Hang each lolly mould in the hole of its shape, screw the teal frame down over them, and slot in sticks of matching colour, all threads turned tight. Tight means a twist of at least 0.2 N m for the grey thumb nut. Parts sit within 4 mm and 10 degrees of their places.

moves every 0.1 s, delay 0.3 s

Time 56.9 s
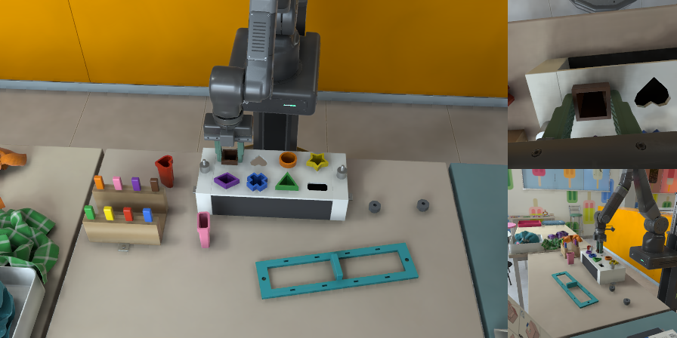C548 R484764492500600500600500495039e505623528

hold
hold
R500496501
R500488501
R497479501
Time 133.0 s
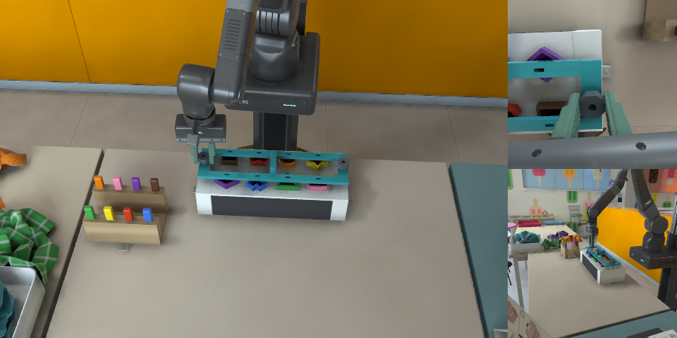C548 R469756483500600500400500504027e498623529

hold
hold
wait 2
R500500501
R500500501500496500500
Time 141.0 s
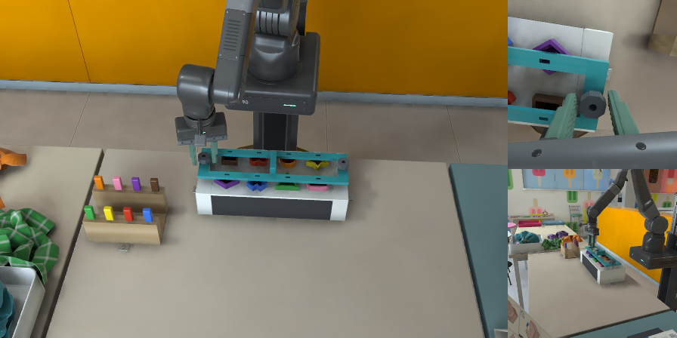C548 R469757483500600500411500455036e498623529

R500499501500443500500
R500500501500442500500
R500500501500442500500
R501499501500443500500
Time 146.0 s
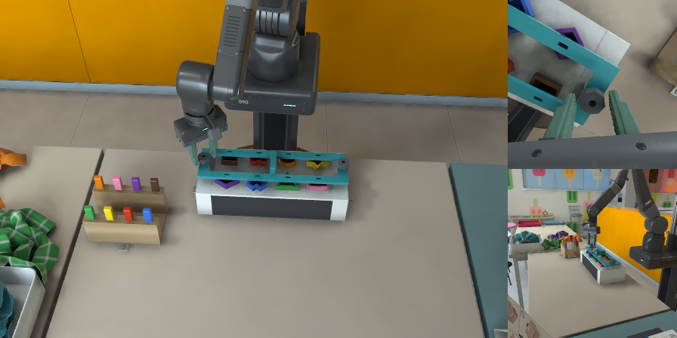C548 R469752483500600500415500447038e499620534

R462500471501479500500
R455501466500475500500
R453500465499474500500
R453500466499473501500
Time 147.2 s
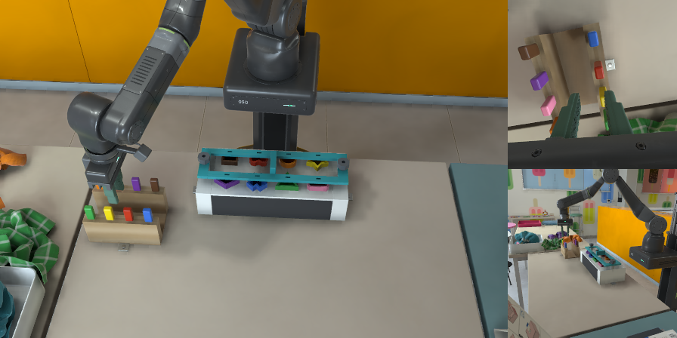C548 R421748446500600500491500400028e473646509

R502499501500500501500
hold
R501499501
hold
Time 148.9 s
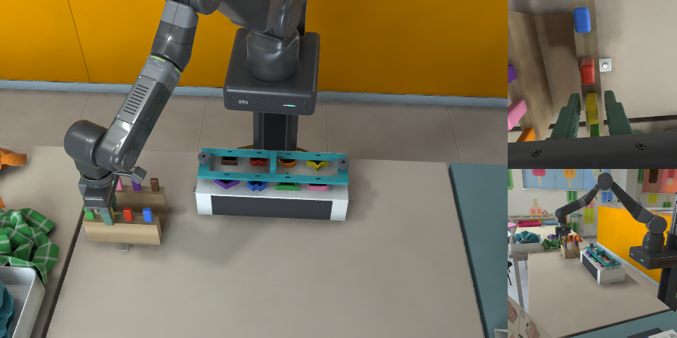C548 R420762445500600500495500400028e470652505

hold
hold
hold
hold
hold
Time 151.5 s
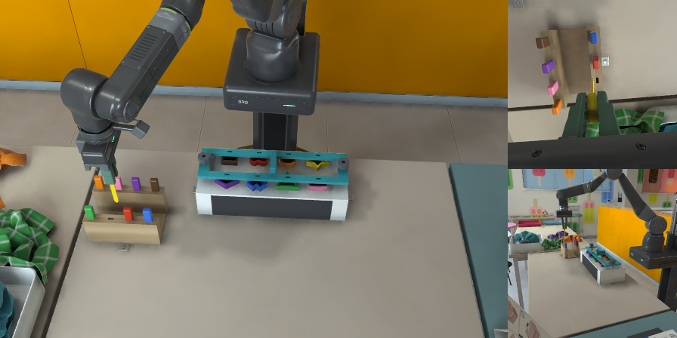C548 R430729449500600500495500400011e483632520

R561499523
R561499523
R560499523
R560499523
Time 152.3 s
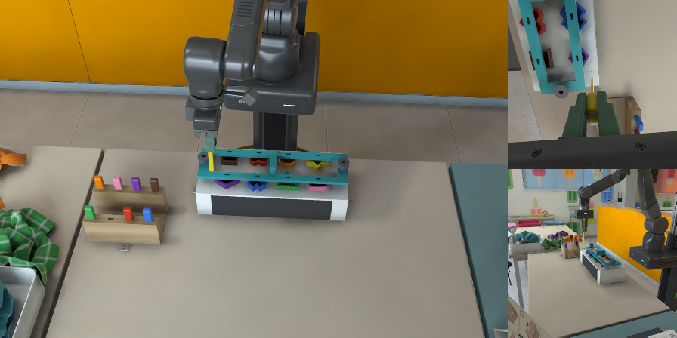C548 R483728469500600500495500400011e508616543

R560499522
R560501522
R557506521
R551511518
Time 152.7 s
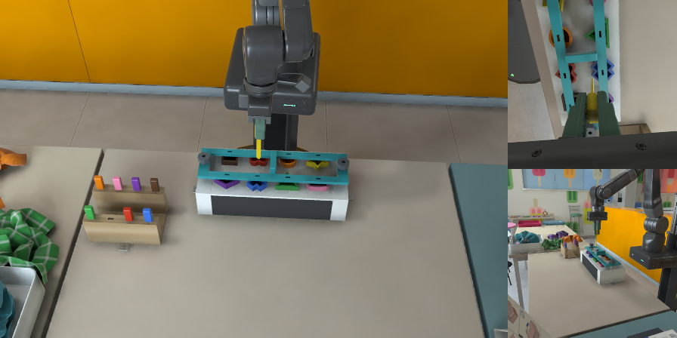C548 R509728480499600500495500400011e516612553

R534515512
R516515506
R505510501
hold
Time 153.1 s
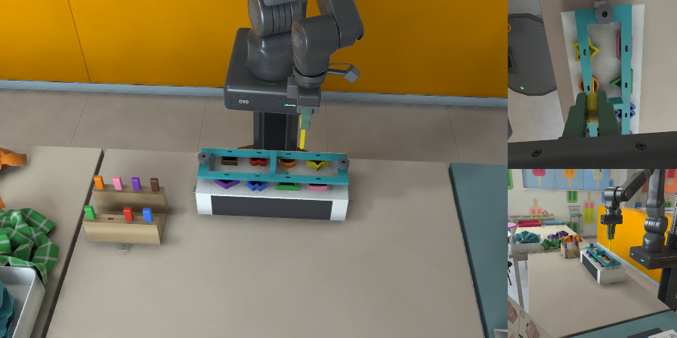C548 R533733489499600500495500400011e522612557

hold
hold
hold
hold
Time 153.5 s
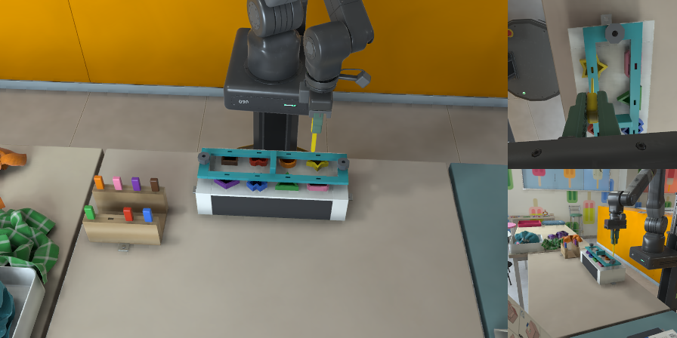C548 R534735489500600500495500400011e523612555

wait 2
R503500500500500498500
R507501500499501496500
R506503500499501496500
R504505500500500497500
R502505500
R500504500
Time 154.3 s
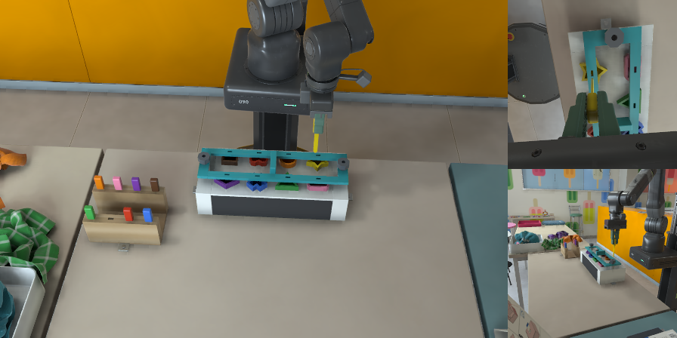C548 R536736489504600499494500400011e523613555

R499502501
hold
hold
hold
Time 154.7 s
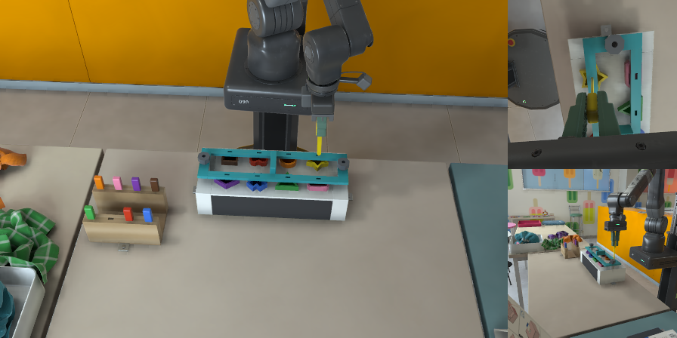C548 R537738489506600500494500400011e523613553

R500506501
R500514501
R500522500
R500526500
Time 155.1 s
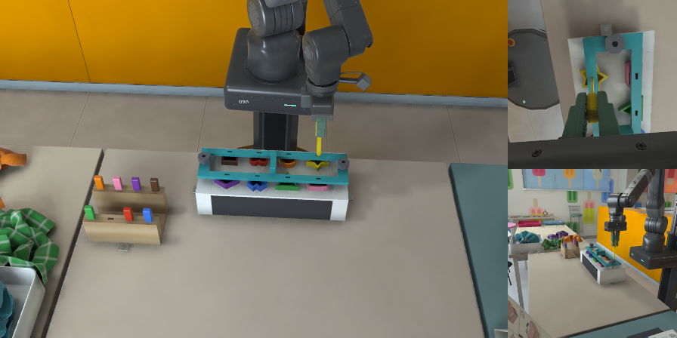C548 R537740489505600500494500400011e524613552

R499525501
R499521501
R499514501
R499509501
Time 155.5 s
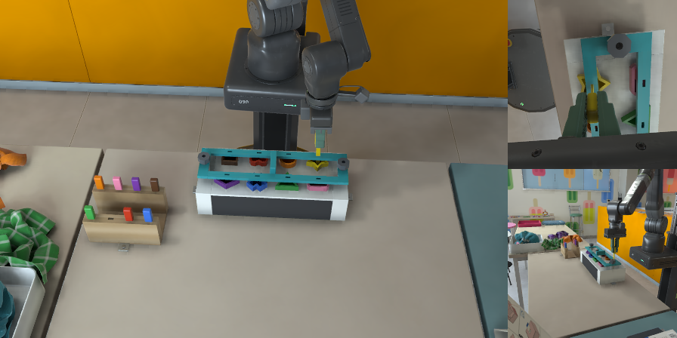C548 R537751489506600500494500400011e527617544

R499504501
R498501501
hold
hold
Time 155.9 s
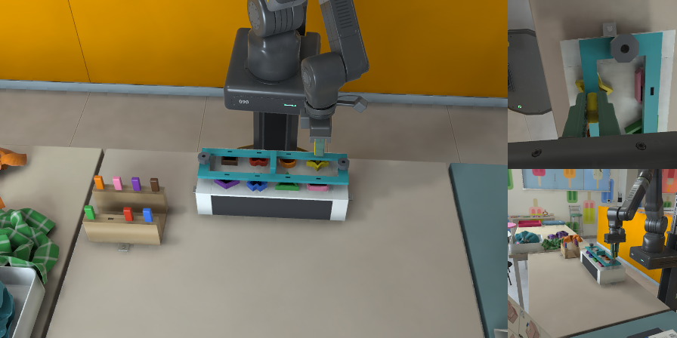C548 R538754489506600500494500400011e529618540

R498500501500500501512
hold
hold
hold
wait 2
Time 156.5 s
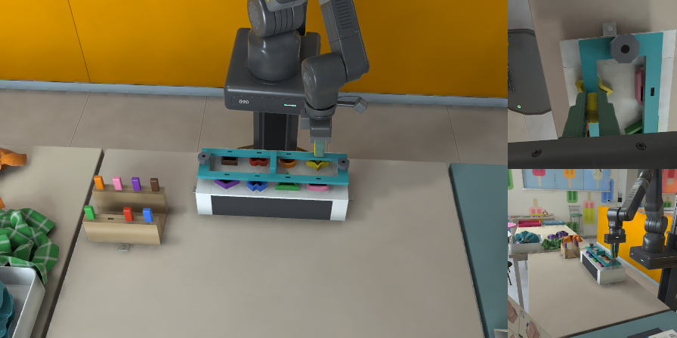C548 R538754489506600499494500400011e529618540

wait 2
R499499501500500500500
hold
R500495500
R500488500
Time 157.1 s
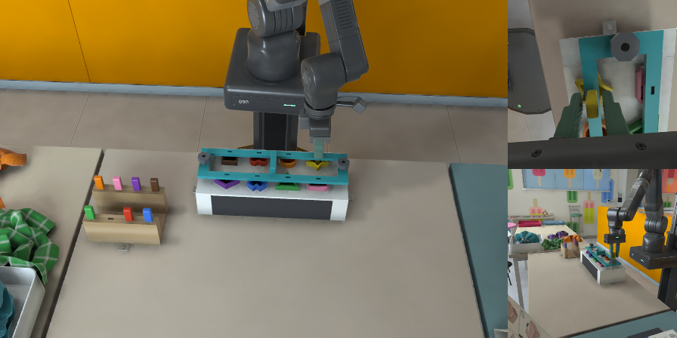C548 R537755489506600500494500400023e529618540

R498479500
R494472500
R484476498500500500504
R470489496
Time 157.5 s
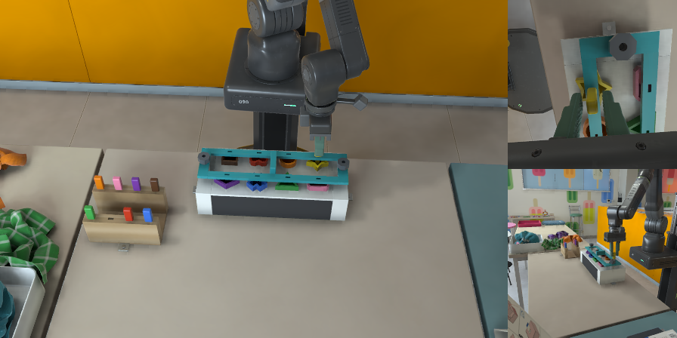C548 R537748489506600500494500400023e527617544

R456499493500500501500
R447502491
R442502490500500501500
R440503490
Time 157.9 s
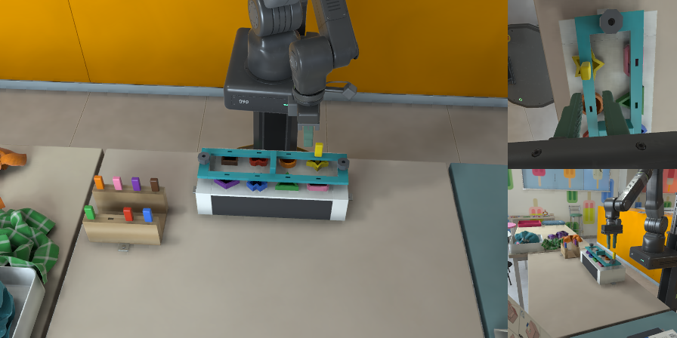C548 R525744487505600500494500400025e521615547

R440503490500500501500
R441503491500500502500
R441503491
R441503490
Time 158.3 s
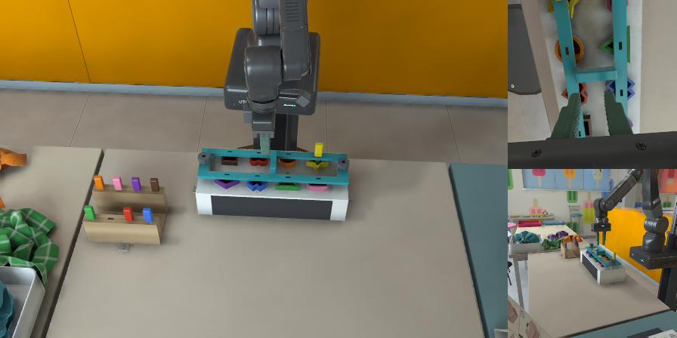C548 R499745482505600500495500400027e512616541

R440502490500500502500
R440502490
R441503490
R441503490
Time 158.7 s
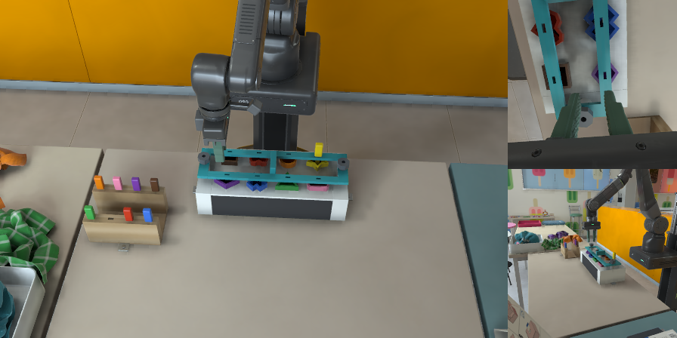C548 R470746476503600500495500400027e501620534

R441502490500500502500
R442502491
R444503491
R447503492
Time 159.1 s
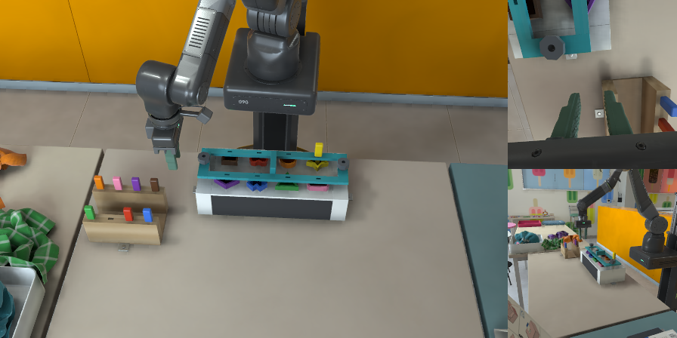C548 R447747472502600500495500400027e487626527

R457504494499499502500
R473506496
R487505498500500501500
hold
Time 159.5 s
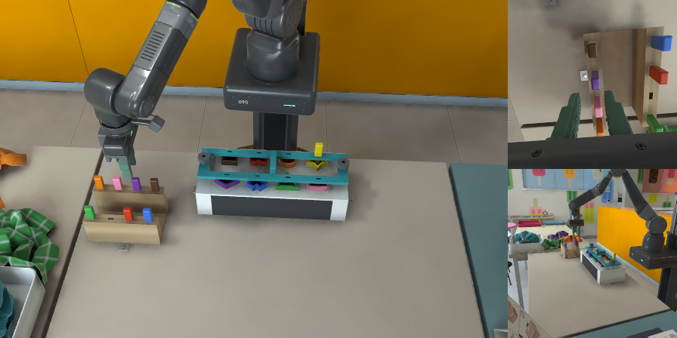C548 R423750468501600500495500400027e475634521

hold
hold
hold
hold
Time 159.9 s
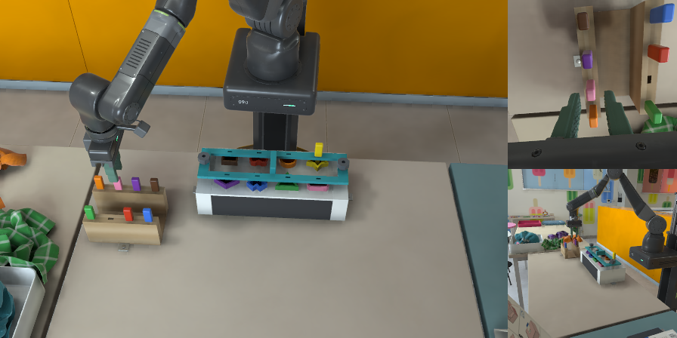C548 R420751467500600500495500400027e473636520

R502499501
R503498501
hold
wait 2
R499505501
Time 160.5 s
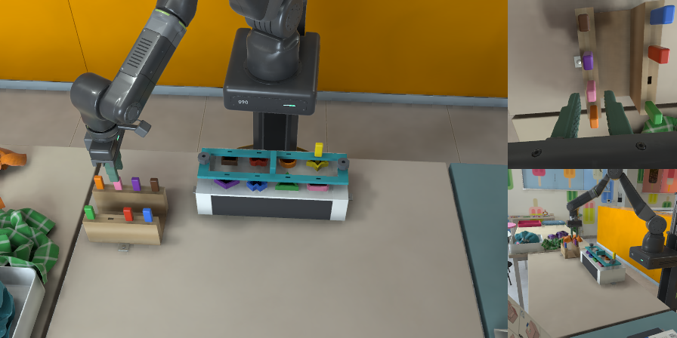C548 R421751467500600500495500400027e473636520

R497512502
R497518502
R499520502
R500518501
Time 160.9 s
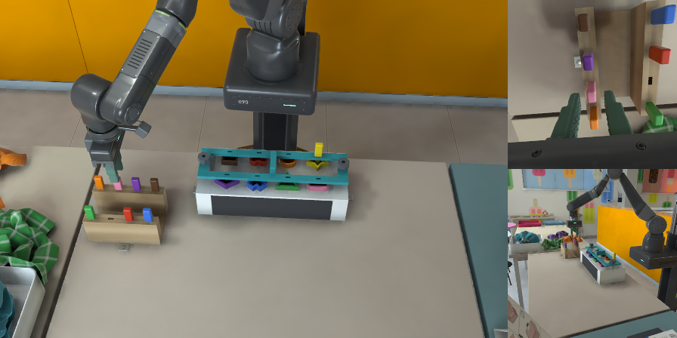C548 R420754467500600500495500400027e472637519

R501514501
R501507501
R501501501
hold
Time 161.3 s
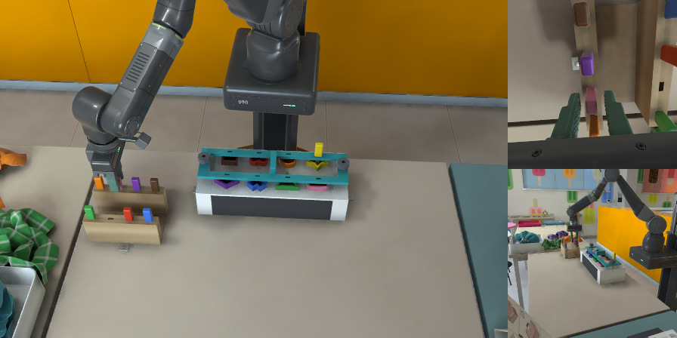C548 R420762467500600500495500400027e470641516

R501499501500501500481
hold
hold
hold
hold
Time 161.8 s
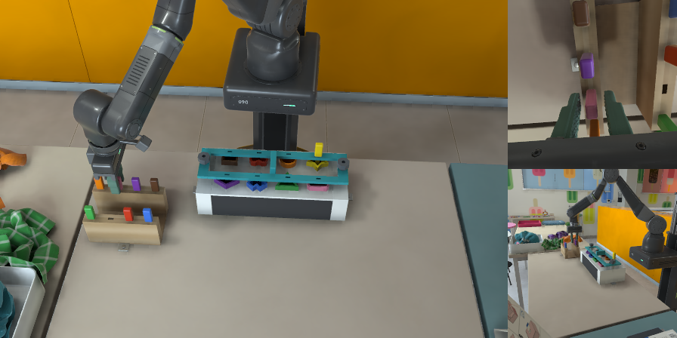C548 R420762468500600500494500400026e469641516

hold
R501499501500500501496
R501499501500500501504
hold
hold
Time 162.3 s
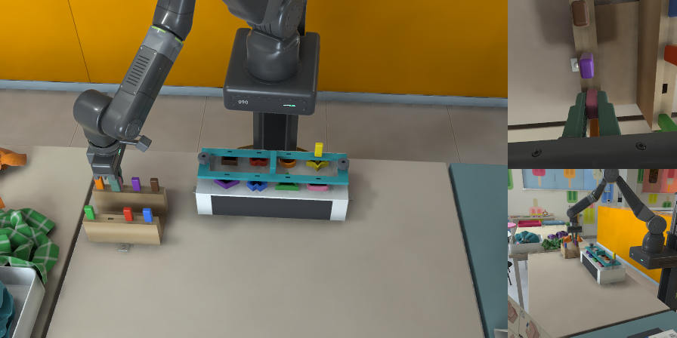C548 R420762468500600500494500400011e469641516

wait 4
R501491501
R501482501
R501470501
R501461501
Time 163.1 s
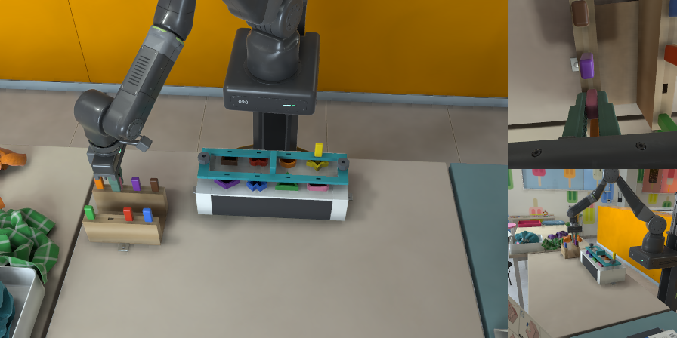C548 R420759468500600500494500400011e470641516

R502456500
R504456500
R516459501
R530464501
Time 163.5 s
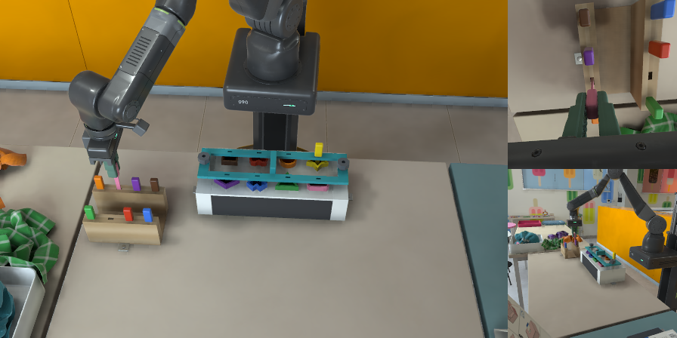C548 R420743468499600500494500400011e474634522

R546477501
R556490501
R560497501
R561499502500500499500
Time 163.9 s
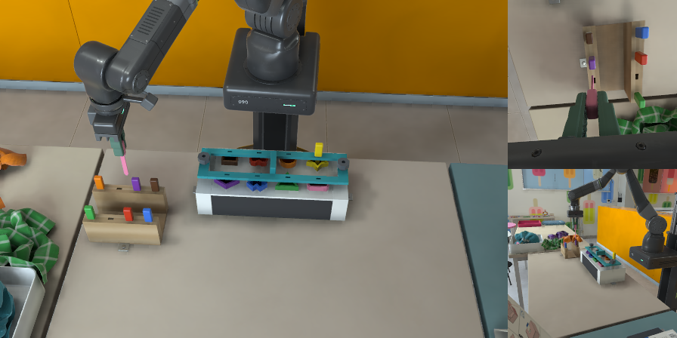C548 R435730468499600500494500400011e484626530

R561500502
R561499502
R561499502
R560499502
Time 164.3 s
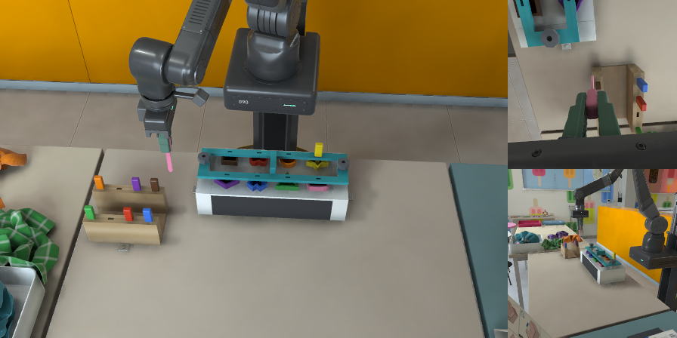C548 R461730469499600500494500400011e497620535

R560499501
R560499501
R560500502
R560500502
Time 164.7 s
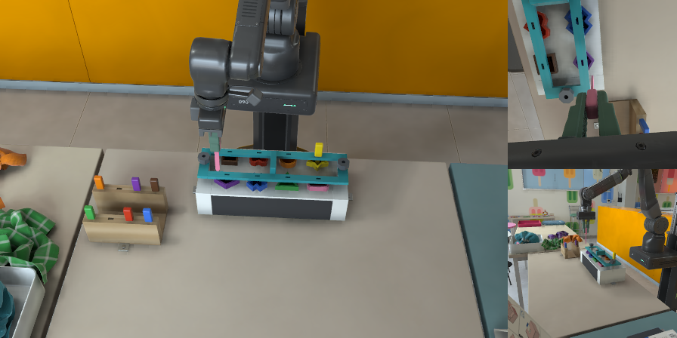C548 R485730469499600500494500400011e508617540

R560500501
R560501501
R557504501
R550507501
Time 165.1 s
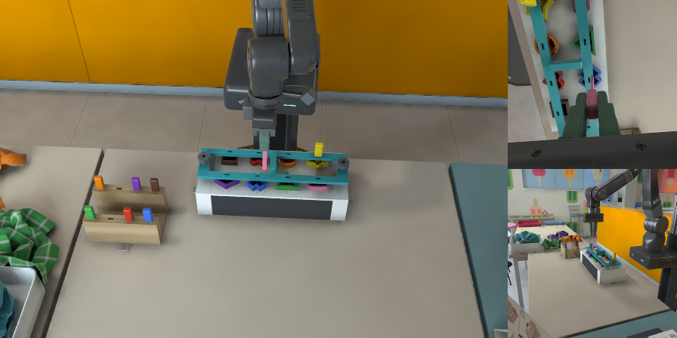C548 R514730470499600500494500400011e517616544

R533510500
R517511500
R505507500
hold
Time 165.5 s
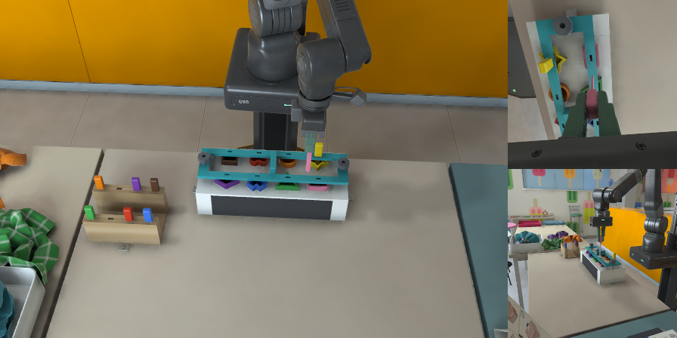C548 R533734471500600500494500400011e525617542

R499500501
hold
hold
hold
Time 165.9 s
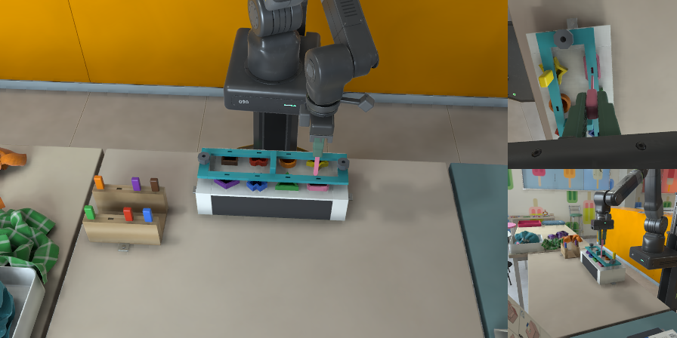C548 R534735471500600500494500400011e525617541

R498499501
R498500501
R498500501
hold
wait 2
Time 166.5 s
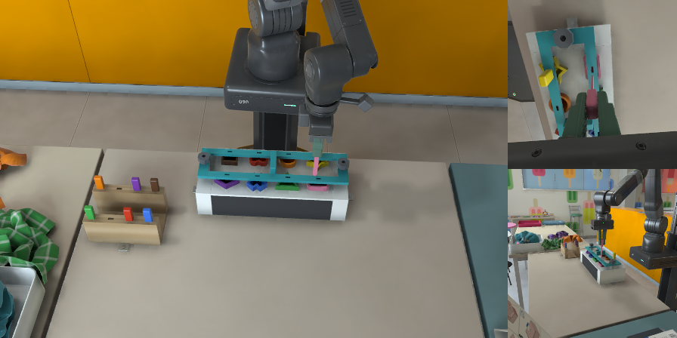C548 R533735471500600500494500400011e525617541

R503501500
R507503500
R507504500
R504505501499499500500
R501505501
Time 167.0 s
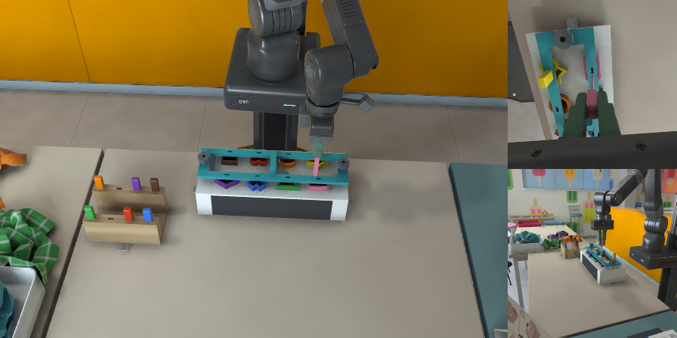C548 R535736471500600500494500400011e526618540

R500504501
R500502501
hold
hold
